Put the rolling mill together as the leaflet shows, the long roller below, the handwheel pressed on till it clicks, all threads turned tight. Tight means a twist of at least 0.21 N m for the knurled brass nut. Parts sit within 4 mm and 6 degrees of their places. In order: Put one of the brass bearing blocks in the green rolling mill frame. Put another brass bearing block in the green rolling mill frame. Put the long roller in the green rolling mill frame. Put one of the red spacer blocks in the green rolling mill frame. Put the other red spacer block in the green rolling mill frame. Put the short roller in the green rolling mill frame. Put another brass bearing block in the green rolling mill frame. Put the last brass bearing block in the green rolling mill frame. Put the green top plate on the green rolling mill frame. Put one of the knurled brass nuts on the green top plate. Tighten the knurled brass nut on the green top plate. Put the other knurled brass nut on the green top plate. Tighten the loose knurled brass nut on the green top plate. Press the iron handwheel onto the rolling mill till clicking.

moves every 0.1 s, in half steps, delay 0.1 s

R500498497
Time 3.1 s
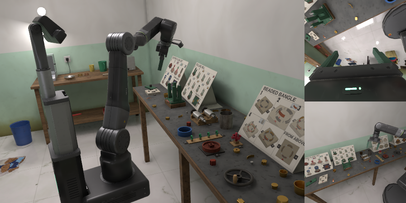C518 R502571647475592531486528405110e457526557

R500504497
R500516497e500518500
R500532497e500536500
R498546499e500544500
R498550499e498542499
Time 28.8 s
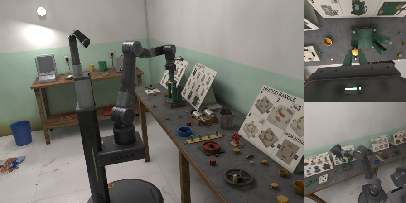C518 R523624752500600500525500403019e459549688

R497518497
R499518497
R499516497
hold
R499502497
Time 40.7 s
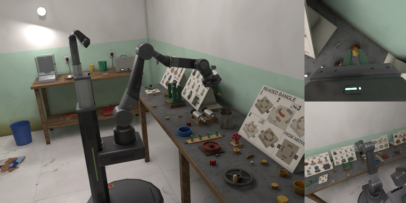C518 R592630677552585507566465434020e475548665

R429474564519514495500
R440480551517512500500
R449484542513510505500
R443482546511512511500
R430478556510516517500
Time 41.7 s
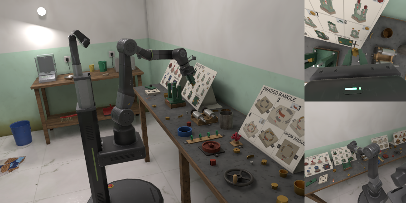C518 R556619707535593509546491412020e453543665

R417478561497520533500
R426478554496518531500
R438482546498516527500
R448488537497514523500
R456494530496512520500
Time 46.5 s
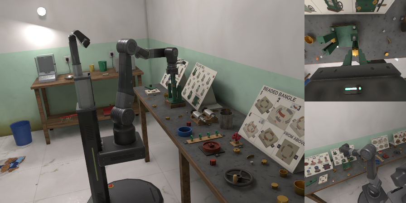C518 R525625726500600500526500403019e453544672

R500452500
R503446499
R509456499
R523474503
R531492504
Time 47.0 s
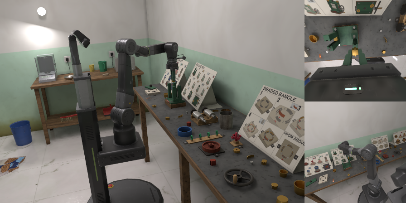C518 R526614726500600500526500403019e453544672

R523510503
R509520499
R501514498
hold
hold
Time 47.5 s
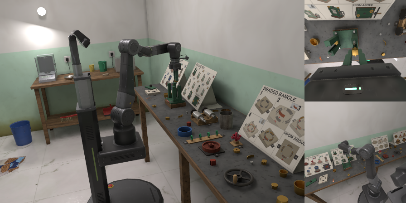C518 R530617727500600500526500403019e455544674

hold
hold
hold
R500498496
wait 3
R499520502
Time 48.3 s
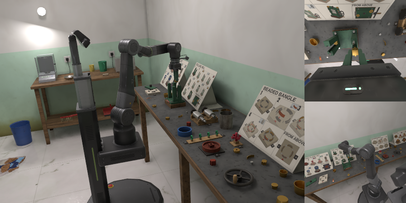C518 R530617726500600500526500403019e455544674

R499540504
R499540504
R498526499
R499518497
R499518497
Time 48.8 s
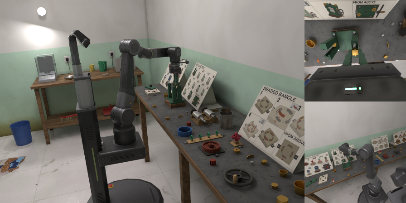C518 R530625727500600500526500403019e456545675

R498518499
R498516499
hold
R499502497
hold
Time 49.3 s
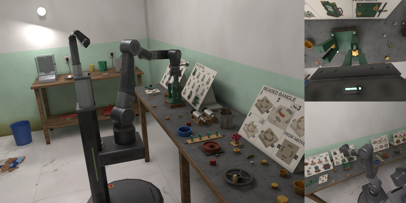C518 R530629727500600500526500403019e457545676

hold
R501518498
R499540497
R498548499
R500542500
R499530497
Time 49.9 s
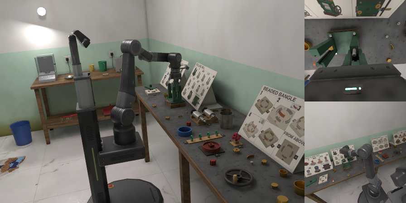C518 R530637727500600500526500403019e459546678

R499520497
hold
hold
hold
R501498498500500500510
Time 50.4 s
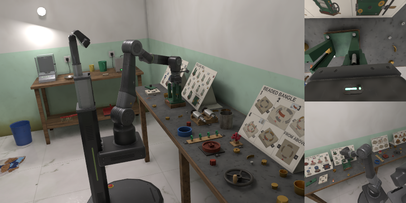C518 R530641727500600500526500403019e460546678

hold
hold
R498500499
hold
hold
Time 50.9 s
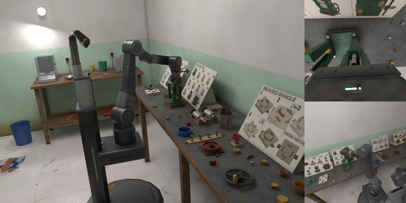C518 R530641727500600500526500403029e460546679

hold
R499466497
R499432497
R499406497
R499400497501500498535
R501408492502496494500
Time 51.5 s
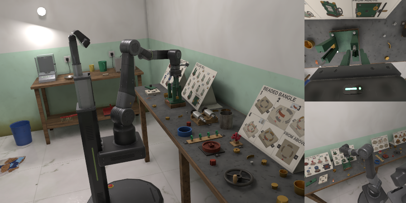C518 R530623727500600500526500403029e456545675

R504426484504490491500
R509452473504484484500
R511476463506480479500
R513492458509478473500
R514498454508476471500
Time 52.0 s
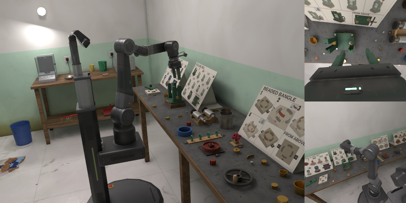C518 R532612721513599505538500407064e450542668

R512502453505476472500
R512502453503476471500
R514500454501476470500
R513500451499476470500
R513502451498476469500
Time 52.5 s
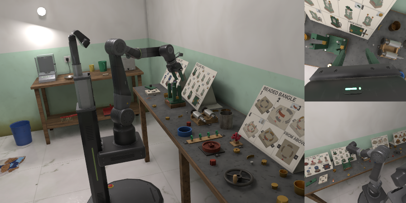C518 R536613707539591515558489419064e435541653

R514502450497476471500
R514502450494476472500
R513504447490476472500
R512508442485476472500
R512512438481476477500
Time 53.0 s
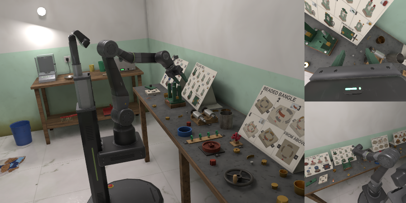C518 R540614693557579520569466436064e425541647

R512516438479478483500
R511522435474478490500
R512528434471476492500
R512532434472474495500
R511534431474474496500
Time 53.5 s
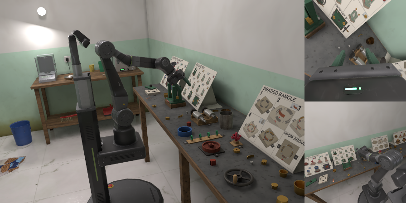C518 R543619678561577516576448460064e423542648

R511536429474472496500
R510540428475472498500
R511542431475472498500
R509540435477472499500
R509536441479474498500
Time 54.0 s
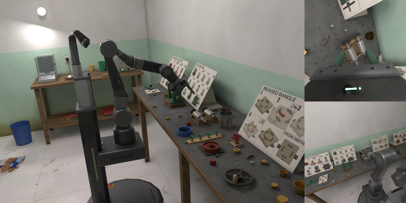C518 R546631658559580514581441496064e429541653

R507530451483478500500
R507528462487482499500
R510538465489484500500
R515552467489484500500
R519560480491490501500
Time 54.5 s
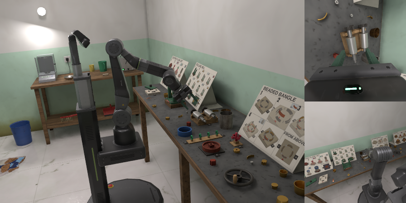C518 R548640647557581515579441516064e437541654

R517556494496496500500
R510534502
R504512501
hold
hold
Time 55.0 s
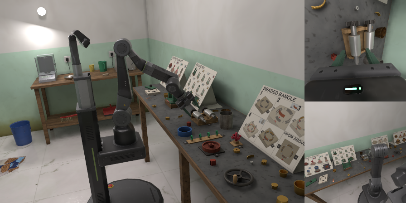C518 R551649646556581514579442520064e448541654

hold
hold
R499500502
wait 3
R511516504
R521532506500498500500
R523532507
R516522504
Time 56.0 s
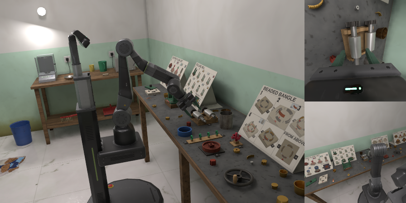C518 R554654647556581515579442521064e455542654

R511516504
R509514504
R509516504
R509516504
hold
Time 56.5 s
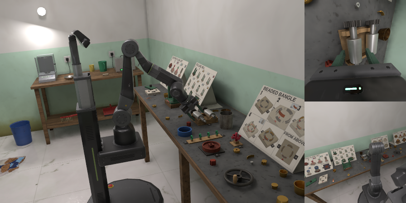C518 R557658648556581515579442521064e460543654

R502502501
hold
R498500499500500500460
R498498499500500500460
R498498499500500500460
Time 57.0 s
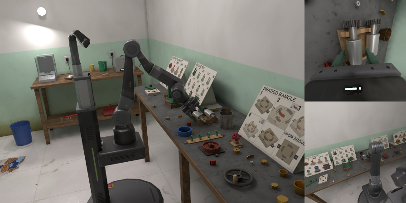C518 R558659648556581515579442521064e462544654

R500500500500500500460
R499500502500500500460
R499500502500500500490
R499500502500500500490
R500500500500500500490
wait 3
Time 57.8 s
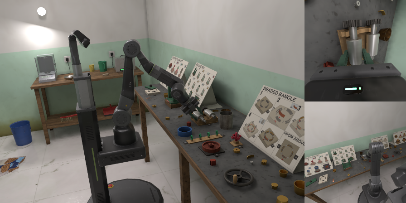C518 R558659648556581515579442521043e462544654

hold
R499466502
R499430502
R496396509500500496500
R491382518
R488398530500500494500
R488422536
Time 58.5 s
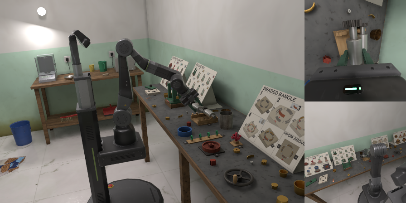C518 R557639650556581514579442521043e445541654

R486438544500500494500
R483434552500502494500
R477428566500500494500
R472422579503500493500
R469422587505500493500
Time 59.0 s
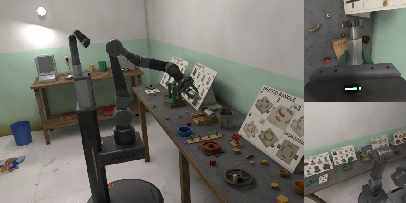C518 R553625663559580513577439521043e434541653

R468426591506498496500
R469434593510496497500
R470442591512496498500
R473456578511496500500
R477466566510496502500
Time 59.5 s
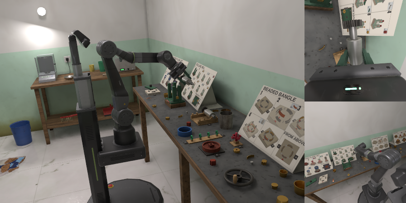C518 R545607689561577519575436519043e424541647

R477476568510496502500
R473478578510496502500
R467486592507496505500
R463494602
R461506607499500504500
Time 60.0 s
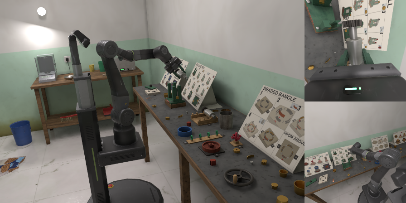C518 R539603707558578525576438517043e427541646

R463516603494502504500
R467520592490502503500
R472522575491502501500
R478526554494502500500
R485532537494500500500
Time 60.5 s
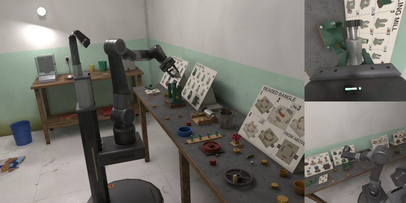C518 R530609734556581517579441520043e438541658

R490540520
R494542509500500500500
R496524499
R497504497
hold
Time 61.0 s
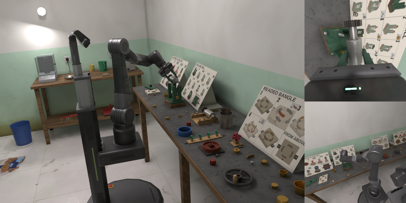C518 R528620739556582515579442521043e441541663

hold
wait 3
R498490495
hold
hold
hold
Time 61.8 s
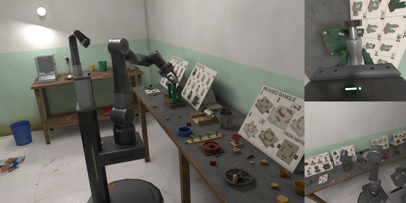C518 R528619738556582515579442521043e441541663

R497510497
R495528496501502498500
R495536496
R496530499
R497530497
R497534497
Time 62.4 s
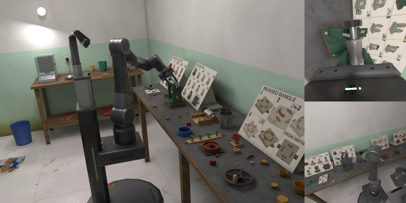C518 R528628738556581514579442521043e443542666

R496546499
R496554499
R497552497
R497542497
R497528497
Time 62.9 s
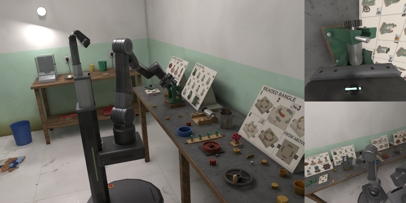C518 R528641738556581514579442521043e446543672

R496514499
R497502497
hold
R497494497
hold
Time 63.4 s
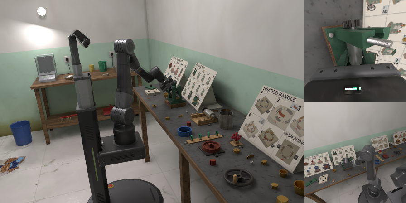C518 R528647738556581515579442520043e448543675

R499500497500500500514
hold
hold
hold
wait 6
R481472494
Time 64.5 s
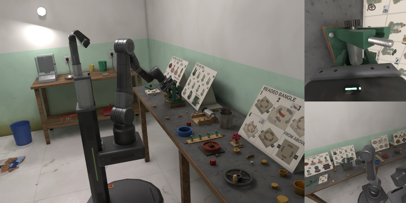C518 R528647738556581515579442520057e448543675

R461444489
R444420484
R438412482
R438408482
R443414481500500500475
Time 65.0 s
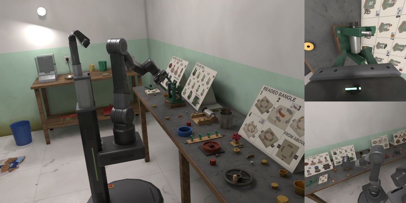C518 R514627735557581515578441520057e437541656

R459430473500502500500
R481450462502504501500
R507470445504510501500
R528486431506512502500
R535498434504512501500
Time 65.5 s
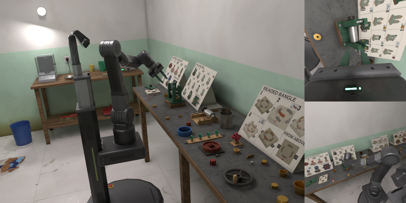C518 R511615723557581514580441514032e430541641

R535502441504512501500
R541506435504514501500
R549510421506516500500
R556512408506516500500
R559512403506518500500
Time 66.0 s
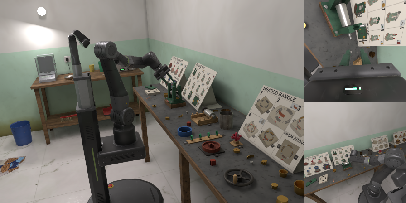C518 R523617703557581511582442501032e424542640

R558512400506520500500
R558512400506520500500
R556512398506522500500
R555512397506522500500
R555514397506522500500
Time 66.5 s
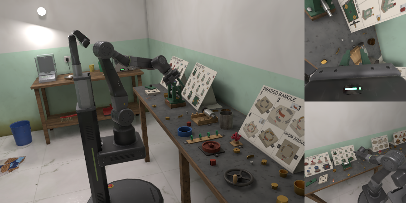C518 R538620676558581506581444482032e422542646

R553514394506522502500
R552514394506522502500
R550512393504522500500
R545514393504524500500
R542516392504524501500
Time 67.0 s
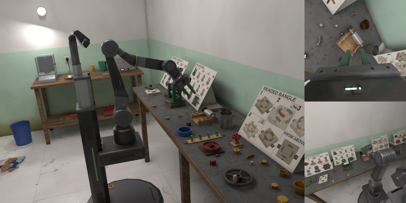C518 R550624651558582501577446465032e430541653

R541514389504524501500
R538514390504526501500
R532514399502524501500
R526514409502522501500
R520510424500518500500
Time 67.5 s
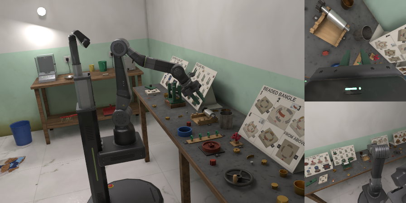C518 R560628621555583491567449446032e447541652

R516508433500516500500
R514510422502520501500
R515514405506524502500
R513518393507526503500
R509518387509526506500
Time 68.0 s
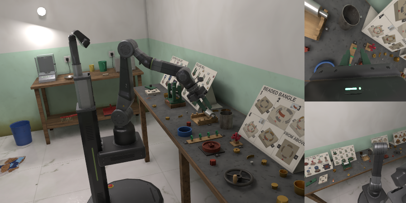C518 R564632597552584484556453432032e459544647

R504516387510528508500
R498516387511528511500
R494518387513528512500
R489518388514528512500
R484518390515530517500
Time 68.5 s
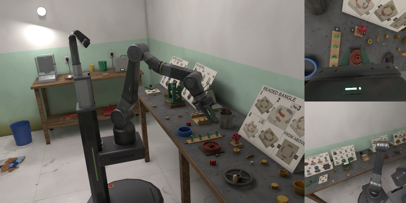C518 R564637567539591483540467415032e474550632

R478518394516530519500
R475518397518528520500
R472518403518528520500
R472514415515526521500
R474512431511522520500
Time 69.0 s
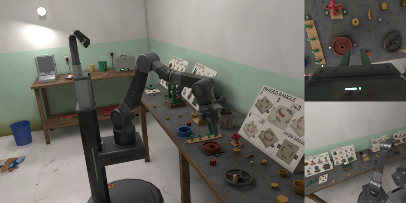C518 R558641542520598490523486404032e485560617

R477510445509516515500
R478512452508514512500
R479522451509516515500
R478536448508516516500
R485550464506510513500
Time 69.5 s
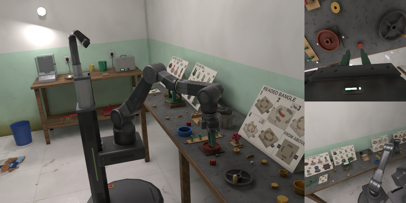C518 R551648525503600499507498400032e494576600

R492552484502506505500
R497534497
R497512501500500500500
hold
hold
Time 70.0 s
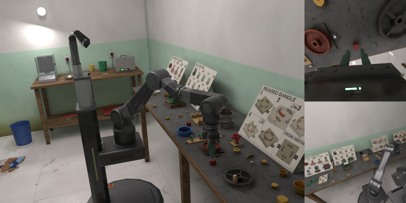C518 R551655523500600500504500400032e496580597

hold
hold
R497496503
R496496505
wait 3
R503516497
R509530495500498500500
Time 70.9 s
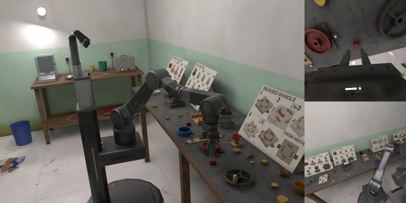C518 R550655524500600500505500400032e497580597

R508532497
R503520499
R497516501
R497514501
R499508502
